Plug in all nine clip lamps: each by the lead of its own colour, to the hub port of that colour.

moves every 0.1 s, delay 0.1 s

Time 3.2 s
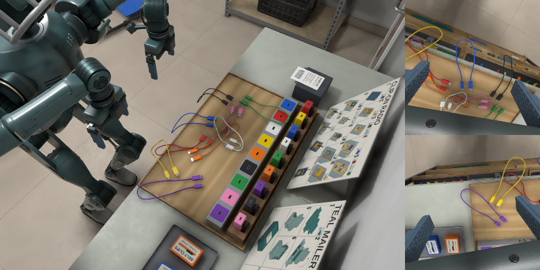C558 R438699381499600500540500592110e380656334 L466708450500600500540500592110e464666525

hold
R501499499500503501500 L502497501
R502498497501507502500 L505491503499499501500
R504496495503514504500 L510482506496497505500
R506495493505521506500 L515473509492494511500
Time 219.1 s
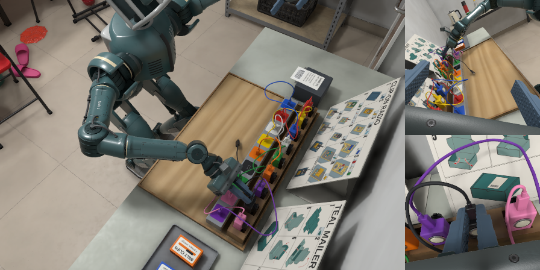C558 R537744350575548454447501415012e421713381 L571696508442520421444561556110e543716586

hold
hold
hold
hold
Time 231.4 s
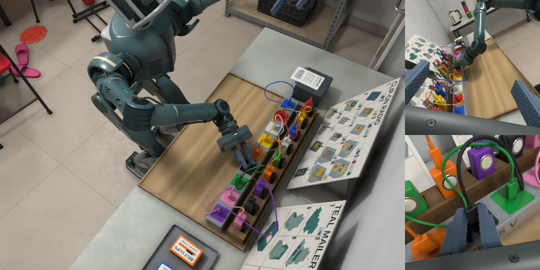C558 R540758385549542423415500447016e453702395 L571696508442520421444561556110e543716586

R500499500500500499508
hold
hold
hold
hold
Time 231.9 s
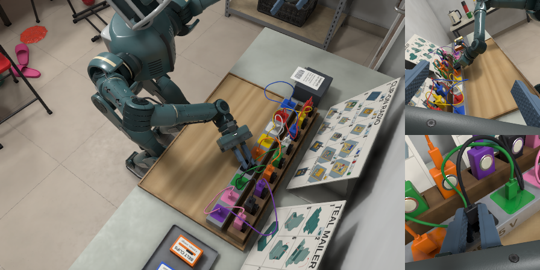C558 R540758385549541423415501447016e453702395 L571696508442520421444561556110e543716586

R500500500
hold
R499500501
R496498507
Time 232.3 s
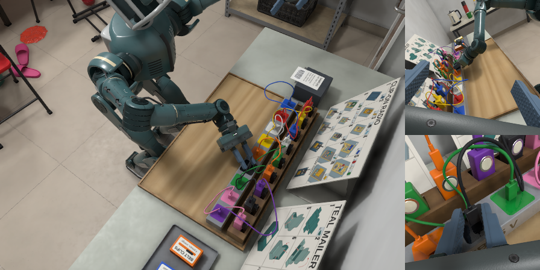C558 R540758385549541423415501447024e453702395 L571696508442520421444561556110e543716586

R491494515
R484489528
R478485537e498484508
R475480540e497480510
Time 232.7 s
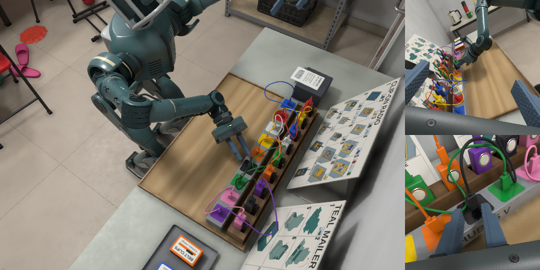C558 R533753396549541423415501447024e452697397 L571696508442520421444561556110e543716586

R474475538e495480510
R476471529e490480508
R480470518
R487477510
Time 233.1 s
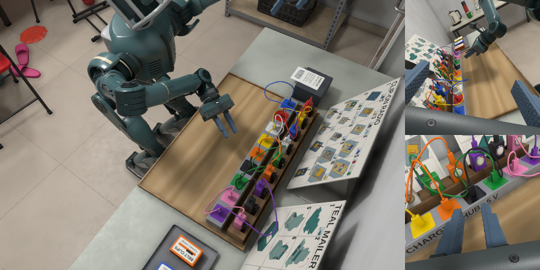C558 R523743408549541423416501446024e449691400 L571696508442520421444561556110e543716586

R493486506
R497493502
hold
hold
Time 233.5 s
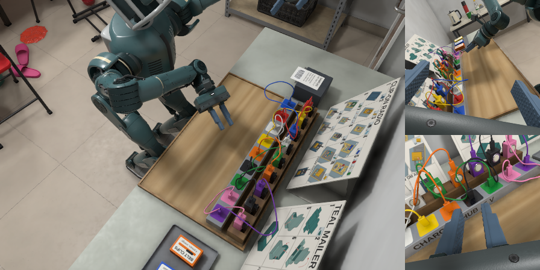C558 R520737410549541423415501447024e445687400 L571696508442520421444561556110e543716586

hold
hold
hold
hold
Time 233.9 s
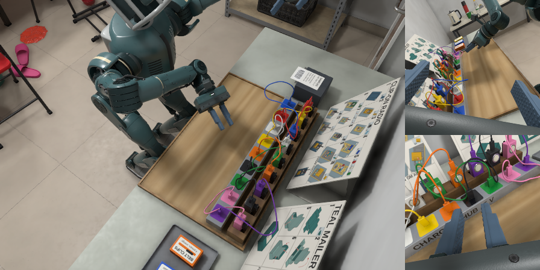C558 R520737410549541423415501447024e445687400 L571696508442520421444561556110e543716586

hold
hold
hold
hold
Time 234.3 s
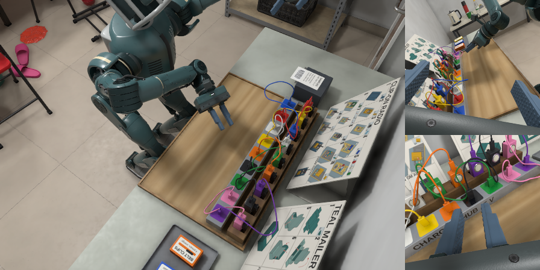C558 R520737410549541423415501447024e445687400 L571696508442520421444561556110e543716586

done
